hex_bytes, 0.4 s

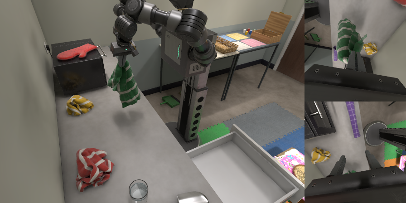R -195 467 1207, 0 100 0, 91 0 42, 60. L -156 426 841, -22 94 24, -87 -8 -48, 4. Camera 1739, 0 63 78, 100 0 0

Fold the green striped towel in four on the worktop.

80080080080080080073E6E663B5EA8E46EF83EF9F
